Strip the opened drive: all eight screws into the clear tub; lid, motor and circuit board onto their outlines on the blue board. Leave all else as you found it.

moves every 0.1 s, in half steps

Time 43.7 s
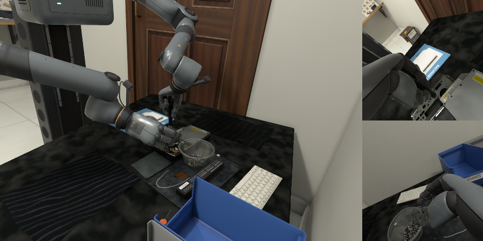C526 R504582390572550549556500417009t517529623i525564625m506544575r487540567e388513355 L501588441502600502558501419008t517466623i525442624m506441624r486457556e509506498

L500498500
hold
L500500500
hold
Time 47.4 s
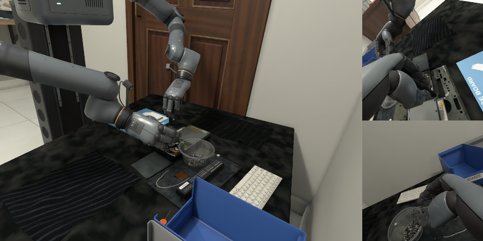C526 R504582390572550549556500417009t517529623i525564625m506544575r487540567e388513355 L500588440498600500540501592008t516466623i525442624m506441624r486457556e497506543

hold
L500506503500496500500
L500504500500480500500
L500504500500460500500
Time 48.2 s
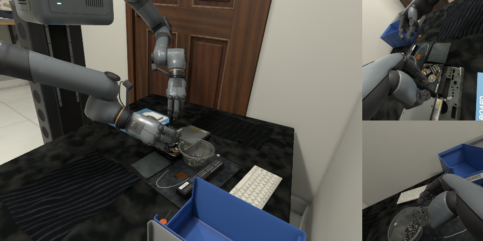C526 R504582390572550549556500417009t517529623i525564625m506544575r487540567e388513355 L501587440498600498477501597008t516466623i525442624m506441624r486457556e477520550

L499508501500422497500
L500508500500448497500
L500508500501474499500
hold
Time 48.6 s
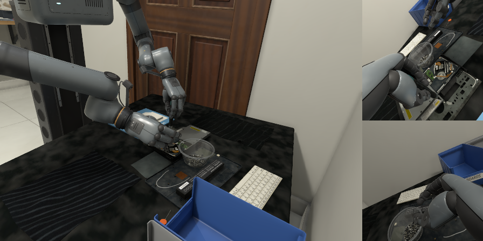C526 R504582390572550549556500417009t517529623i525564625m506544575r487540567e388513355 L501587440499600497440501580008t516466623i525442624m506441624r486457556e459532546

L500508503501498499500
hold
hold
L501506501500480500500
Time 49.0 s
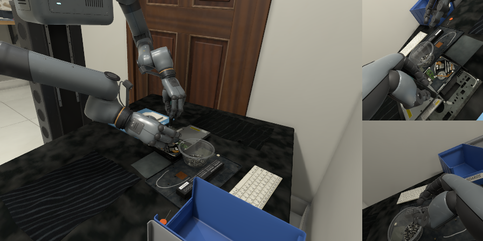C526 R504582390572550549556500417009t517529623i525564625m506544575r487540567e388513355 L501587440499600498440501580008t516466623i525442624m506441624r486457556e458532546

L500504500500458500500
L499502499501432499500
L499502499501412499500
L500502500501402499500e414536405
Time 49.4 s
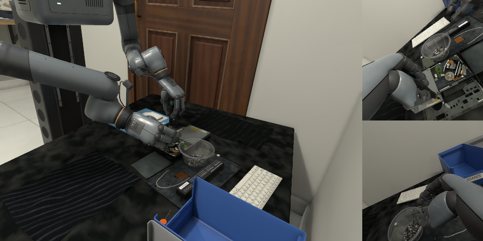C526 R504582390572550549556500417009t517529623i525564625m506544575r487540567e388513355 L501586440500600498414501552008t516466623i525442624m506441624r486457556e442540534

L500502500501404499500e461526414
L500502500501426499500e504516442
L503502500503452497500e519508466
L501502501501476499500
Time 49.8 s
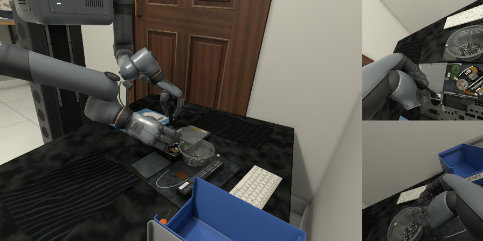C526 R504582390572550549556500417009t517529623i525564625m506544575r487540567e388513355 L501586440501600498400501490008t516466623i525442624m506441624r486457556e439544521

hold
L500502500500498500500
hold
hold
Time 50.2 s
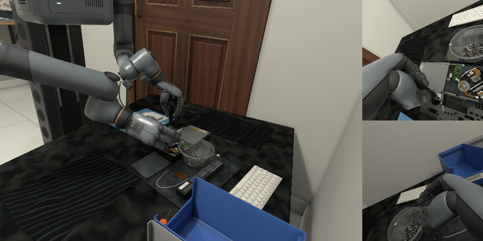C526 R504582390572550549556500417009t517529623i525564625m506544575r487540567e388513355 L501586440501600498401501486008t516466623i525442624m506441624r486457556e439544520

L499496501501482499500e518504493
L496492501501472499500e532504490
L499492499501520501500e543492534
L499496499501580504500e555476587
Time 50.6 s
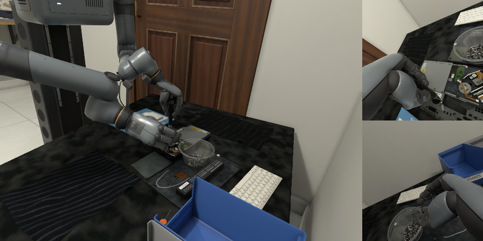C526 R504582390572550549556500417009t517529623i525564625m506544575r487540567e388513355 L501585439501600499401501484008t516466623i525442624m506441624r486457556e445544522

L500496500500608506500
L501496499499616507500e582444603
L504496499499616507500
L504498501496614507500e615410574
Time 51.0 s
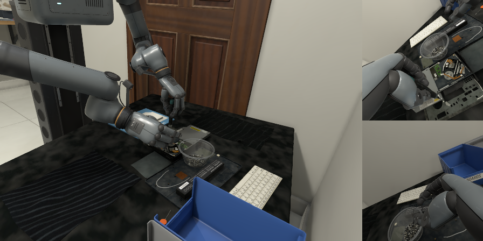C526 R504582390572550549556500417009t517529623i525564625m506544575r487540567e388513355 L500585440497600501422497562008t516466623i525442624m506441624r486457556e462533543

L506498503496612507500
L507496504494608506500
L506494500494598506500
L503494497493588504500
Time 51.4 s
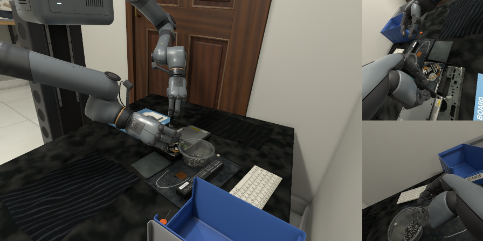C526 R504582390572550549556500417009t517529623i525564625m506544575r487540567e388513355 L501586440495600503482496598008t516466623i525442624m506441624r486457556e489511548

R500500500 L500494494493582504500
L499496496496584504500
L494496494496586504500
L494496494494594506500
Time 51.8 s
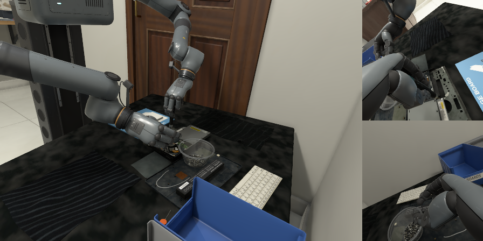C526 R504582390572550549556500417009t517529623i525564625m506544575r487540567e388513355 L500586440495600504550499586008t516466623i525442624m506441624r486457556e504499537

L499498499494606506500
L503500500494612506500
L504500499494616506500e525516395
L501500499494616506500
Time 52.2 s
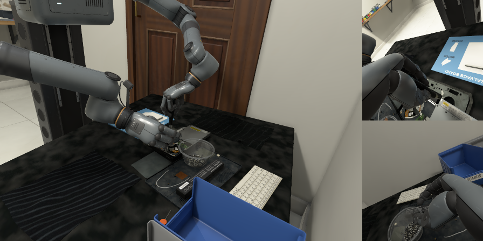C526 R504582390572550549556500417009t517529623i525564625m506544575r487540567e388513355 L501587441495600504597504523008t516466623i525442624m506441624r486457556e509503519

L501498499496616504500
L499498499496614501500e506498414
L496500499494614500500
L496502499494598497500
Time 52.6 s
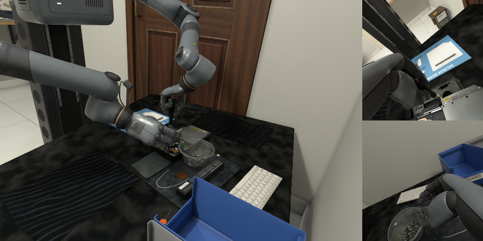C526 R504582390572550549556500417009t517529623i525564625m506544575r487540567e388513355 L501587441498600504581504441008t516466623i525442624m506441624r486457556e511503501

L494502500496564496500
L496504501497534497500
hold
L500502500
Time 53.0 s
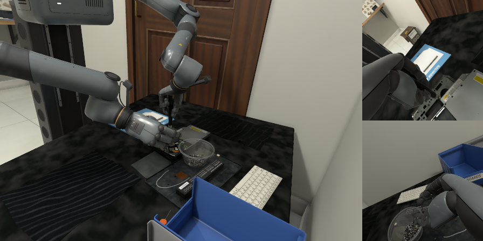C526 R504582390572550549556500417009t517529623i525564625m506544575r487540567e388513355 L501587441500600502558501419008t516466623i525442624m506441624r486457556e511503498

L499502499
hold
hold
L500500500
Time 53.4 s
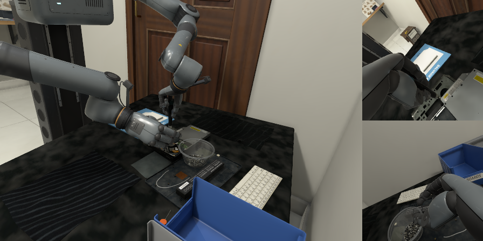C526 R504582390572550549556500417009t517529623i525564625m506544575r487540567e388513355 L501588441501600502559501419008t516466623i525442624m506441624r486457556e511503497

hold
hold
L500498500
L501496501
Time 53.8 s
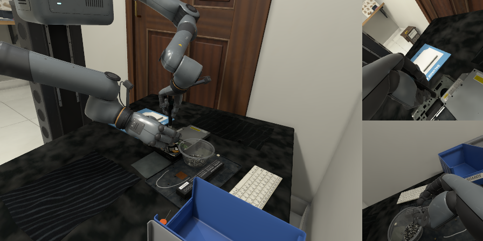C526 R504582390572550549556500417009t517529623i525564625m506544575r487540567e388513355 L501588441500600502559501419008t516466623i525442624m506441624r486457556e511503497

L501498501
L500502500
hold
hold
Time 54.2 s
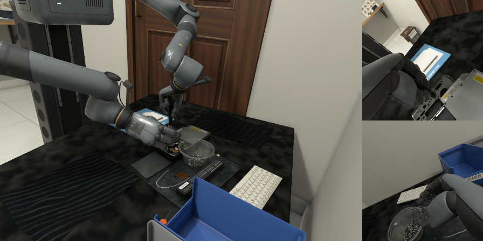C526 R504582390572550549556500417009t517529623i525564625m506544575r487540567e388513355 L501588441500600502559501419008t516466623i525442624m506441624r486457556e511503498

L500500500
hold
hold
L500498500
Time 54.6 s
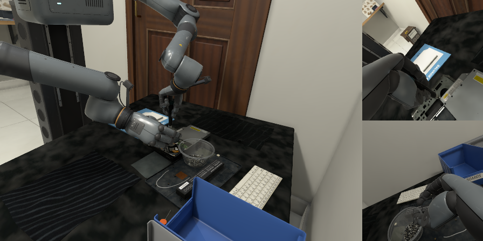C526 R504582390572550549556500417009t517529623i525564625m506544575r487540567e388513355 L501588441500600502559501419008t516466623i525442624m506441624r486457556e511503498

L501496501
L501498501
L500502500
hold
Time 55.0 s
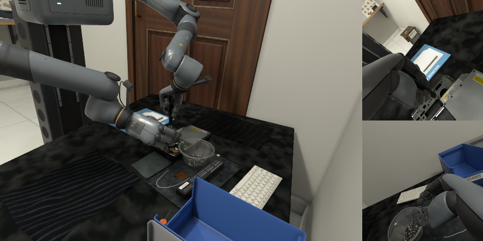C526 R504582390572550549556500417009t517529623i525564625m506544575r487540567e388513355 L501588441500600502559501419008t516466623i525442624m506441624r486457556e511503498

hold
L500500500
hold
hold
L500502500
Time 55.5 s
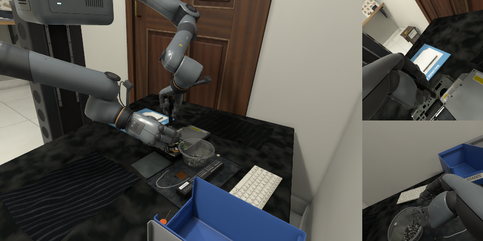C526 R504582390572550549556500417009t517529623i525564625m506544575r487540567e388513355 L501588441500600502559501419008t516466623i525442624m506441624r486457556e511503498

L501504501
hold
hold
hold
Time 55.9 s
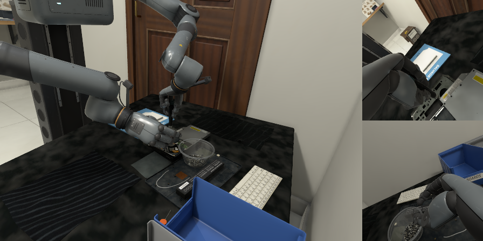C526 R504582390572550549556500417009t517529623i525564625m506544575r487540567e388513355 L501588441500600502559501419008t516466623i525442624m506441624r486457556e511503498

hold
L499504501500482500500
L499504501500458500500
L500504503500428500500e502500538
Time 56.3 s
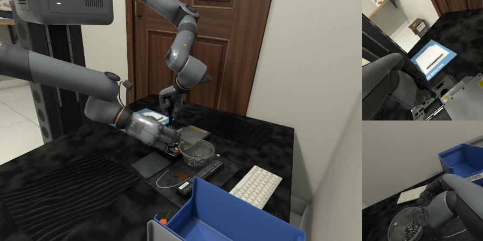C526 R504582390572550549556500417009t517529623i525564625m506544575r487540567e388513355 L501588441500600502575501433008t516466623i525442624m506441624r486457556e510504500

L500502503500402500500
L500502503500390500500
L499502501500388500500
L499502501500386500500
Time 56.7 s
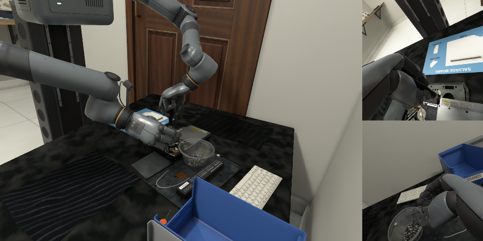C526 R504582390572550549557500417009t517529623i525564625m506544575r487540567e388513355 L500588441499600502600501508008t516466623i525442624m506441624r486457556e510504515

L499502501500386500500e481486596
L497500500499388499500
L497500497500390497500t507464482i498523489m500518490
L497500497499398499500
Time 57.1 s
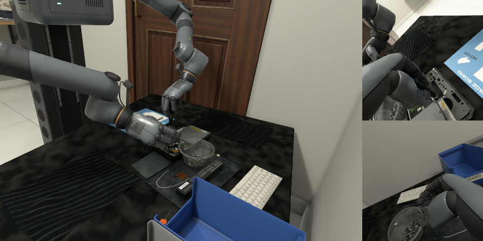C526 R504582390572550549557500418009t517529623i525564625m506544575r487540567e388513355 L500588441499600501569500573008t516466623i525442624m506441624r486457556e505500534

L497500497499408499500
L500500500499412499500e447528557
L504502501497414500500
L504502504497410497500e393588549
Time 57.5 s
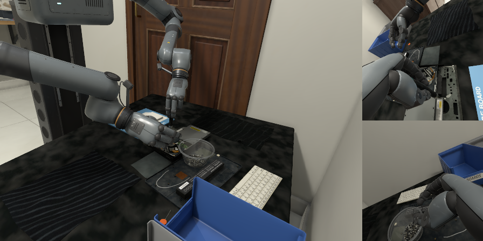C526 R504582390572550549556500417009t517529623i525564625m506544575r487540567e388513355 L500587440498600500500500600008t517466623i525442624m506441624r486457556e494505547

L501502504499404496500
L501502504500396497500
L497502500500390497500
L497502497501388496500
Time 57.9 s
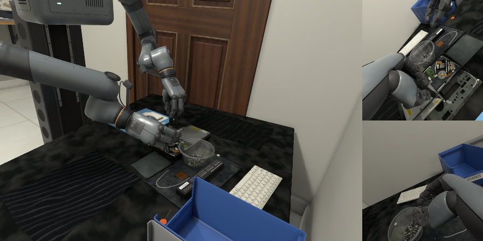C526 R504582390572550549556500417009t517529623i525564625m506544575r487540567e388513355 L500587440499600498430500571008t517466623i525442624m506441624r486457556e464529548

L497502497501386496500
L499502499501388496500e399560395
L499504499503388497500e430544386
L500500497501402499500e474528401
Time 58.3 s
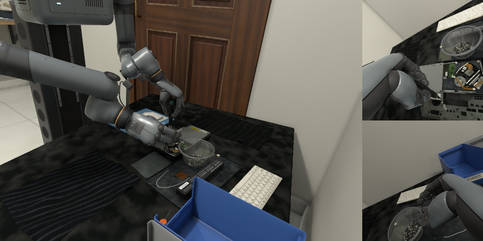C526 R504582390572550549556500417009t517529623i525564625m506544575r487540567e388513355 L500586440501600498400500497008t517466623i525442624m506441624r486457556e442543526

L501494499501426499500e506514433
L503490500501482499500
L499492499503554503500t505464482e536488558
L497496500503598506500e559470600
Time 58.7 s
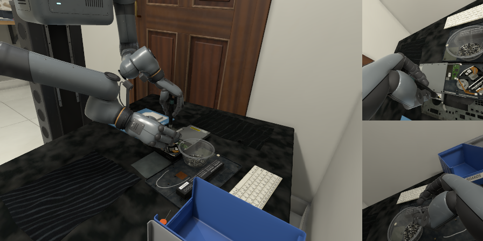C526 R504582390572550549556500417009t517529623i525564625m506544575r487540567e388513355 L500585439500600500400500504008t517466623i525442624m506441624r486457556e445544524

L500498500500612506500
L503498500499616507500e590438600
L504498501497616509500
L506496503496612507500e624404565
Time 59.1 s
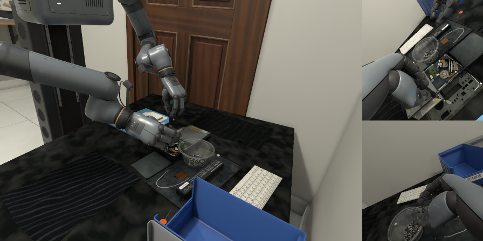C526 R504582390572550549556500417009t517529623i525564625m506544575r487540567e388513355 L500586440497600502430496571008t517466623i525442624m506441624r486457556e465531545

L507496504494608506500
L509498503494602506500
L507496499494596506500
L503494494494590506500
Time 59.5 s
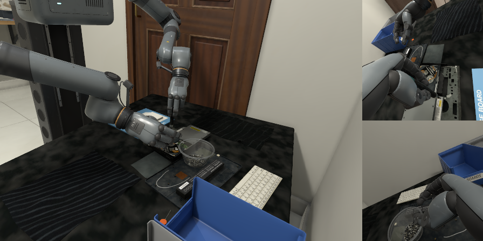C526 R504582390572550549556500417009t517529623i525564625m506544575r487540567e388513355 L501586440495600503508498600008t517466623i525442624m506441624r486457556e492508547

L499494493496590504500
L493496493496590504500
L491496494494596506500
L497498500496606507500
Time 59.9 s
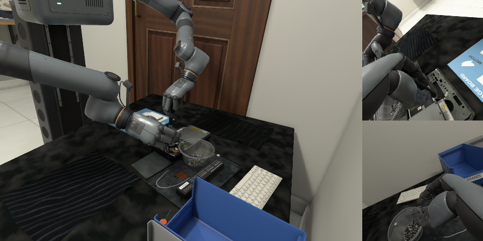C526 R504582390572550549556500417009t517529623i525564625m506544575r487540567e388513355 L500586440496600503571501571008t517466623i525442624m506441624r486457556e505500535

L503500503496612507500
L504500501494616506500e526514399
L503500500494616506500
L501498499496614504500
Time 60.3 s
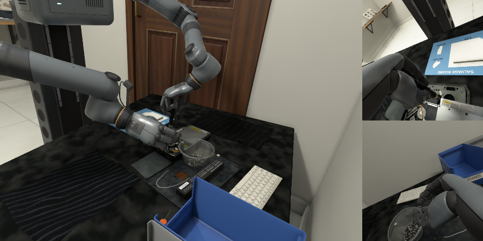C526 R504582390572550549556500417009t517529623i525564625m506544575r487540567e388513355 L501587441495600503600505493008t517466623i525442624m506441624r486457556e510504515

L500498500496614501500e508500412
L499498499496614499500
L496500499497600497500
L494502500499568496500
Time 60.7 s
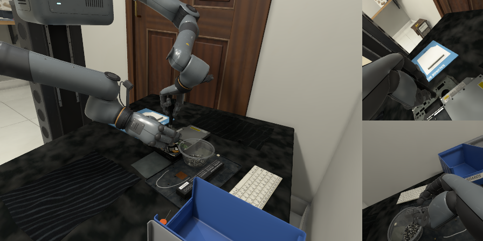C526 R504582390572550549556500417009t517529623i525564625m506544575r487540567e388513355 L501587441499600502567503425008t517466623i525442624m506441624r486457556e511503500

L496504501499536496500
L499504501499514499500
L500504500
hold
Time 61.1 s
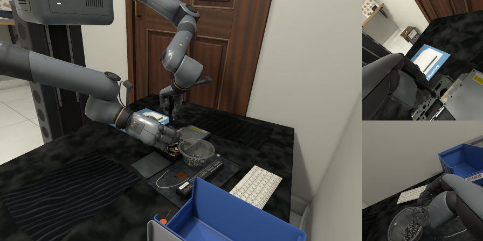C526 R504582390572550549556500417009t517529623i525564625m506544575r487540567e388513355 L501588441500600502558501419008t517466623i525442624m506441624r486457556e510504498

hold
hold
L499498499
L499496499
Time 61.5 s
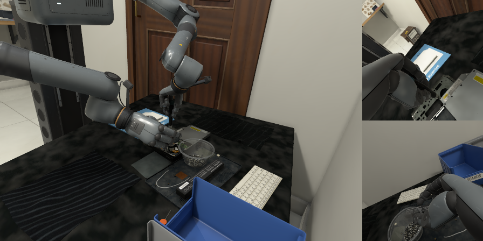C526 R504582390572550549556500417009t517529623i525564625m506544575r487540567e388513355 L501587441500600502559501419008t517466623i525442624m506441624r486457556e510504498

L499498499
L500502500
hold
hold
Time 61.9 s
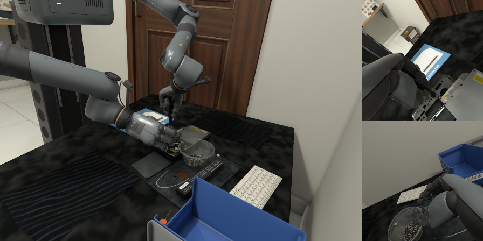C526 R504582390572550549556500417009t517529623i525564625m506544575r487540567e388513355 L501588441500600502559501419008t517466623i525442624m506441624r486457556e510504498

hold
L500498500
L500496500
L501498499
L500502500
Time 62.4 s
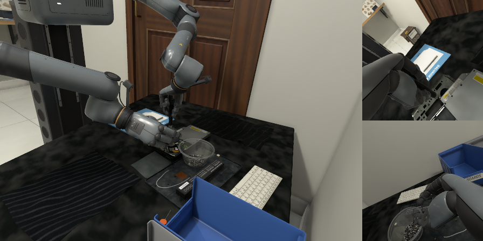C526 R504582390572550549556500417009t517529623i525564625m506544575r487540567e388513355 L501587441500600502559501419008t517466623i525442624m506441624r486457556e510504498

hold
L500502500
hold
hold
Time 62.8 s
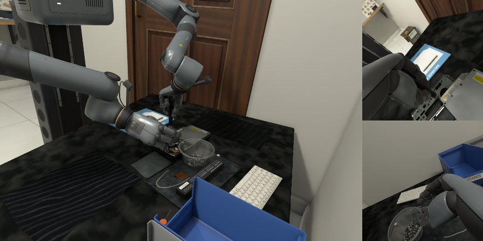C526 R504582390572550549556500417009t517529623i525564625m506544575r487540567e388513355 L501588441500600502559501419008t517466623i525442624m506441624r486457556e510504497

L500498500
L499496501
hold
L500502500t504464483
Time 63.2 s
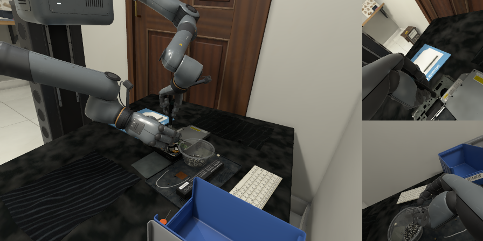C526 R504582390572550549556500417009t517529623i525564625m506544575r487540567e388513355 L501587441500600502559501419008t517466623i525442624m506441624r486457556e510504498

hold
hold
hold
hold
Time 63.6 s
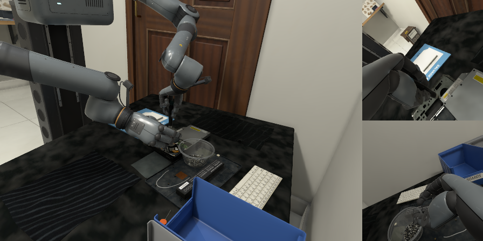C526 R504582390572550549556500417009t517529623i525564625m506544575r487540567e388513355 L501588441500600502559501419008t515467623i524442624m506441624r486457556e510504498

hold
hold
L500502503499482499500t507463482
L500504503497458500500e502498524
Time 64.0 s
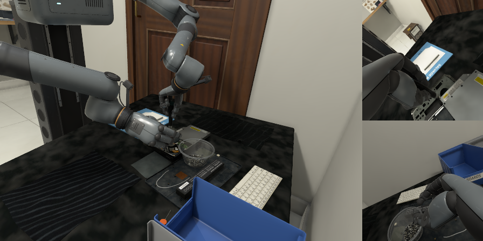C526 R504582390572550549556500417009t517529623i525564625m506544575r487540567e388513355 L501588441501600501566500425008t515467623i524443624m506441624r486457556e510504499

L500504503499428501500
L500502503500402500500
L499502504500392500500
L499502501500390500500e489498588
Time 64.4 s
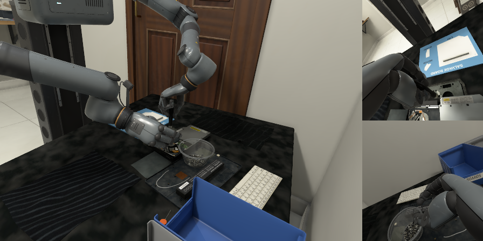C526 R504582390572550549556500417009t517529623i525564625m506544575r487540567e388513355 L501588441500600501597500477008t515467623i524443624m506441624r486457556e510504511

L499502501500388500500
L497502500499388499500
L497502497499388499500
L497502497499392499500e474480584
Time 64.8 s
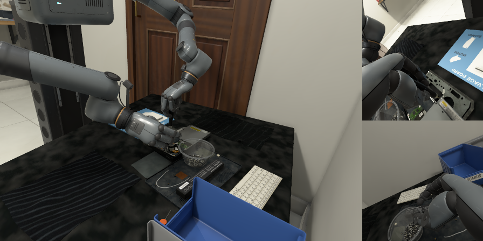C526 R504582390572550549557500418009t517529623i525564625m506544575r487540567e388513355 L500588441500600501576499565008t515467623i524443624m506441624r486457556e506502531

L497502497499398499500
L497502497499408499500
L500500500497412500500e443532558
L504502501497410500500
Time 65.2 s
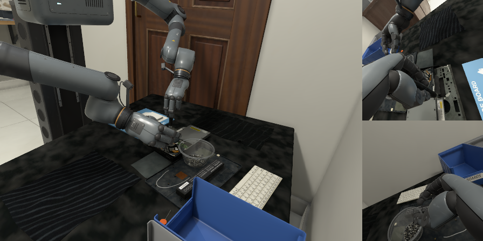C526 R504582390572550549556500417009t517529623i525564625m506544575r487540567e388513355 L500587441499600501517500599008t515467623i524443624m506441624r486457556e498503544

L503502503497406497500e389592545
L503502503499400496500
L501502501501392496500t508463482
L499502499501390496500
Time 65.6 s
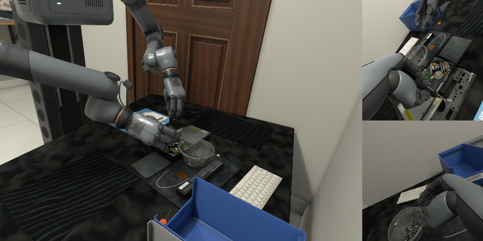C526 R504582390572550549556500417009t517529623i525564625m506544575r487540567e388513355 L500587440499600499444500583008t516467623i524442624m506441624r486457556e471524549

L497502497501386496500
L499502499501386496500
L499504499501388496500e401558392
L500504497503388497500e431542385
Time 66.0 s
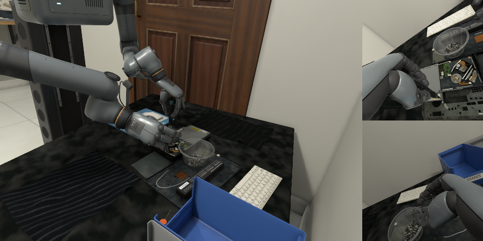C526 R504582390572550549556500417009t517529623i525564625m506544575r487540567e388513355 L501586440500600499401500514008t516467623i524442624m506441624r486457556e444541531

L501500499503406497500e479524407
L503494500503430497500e516512440
L501490501503488500500
L499492499501560504500
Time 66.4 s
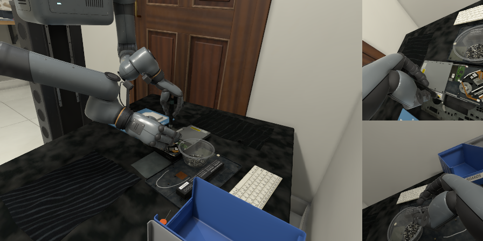C526 R504582390572550549556500417009t517529623i525564625m506544575r487540567e388513355 L501585440500600500402500479008t516467623i524442624m506441624r486457556e444545519

L496496499500602506500
L500498500500612506500e573454605
L503498500500614506500
L504498499497616506500e611420584
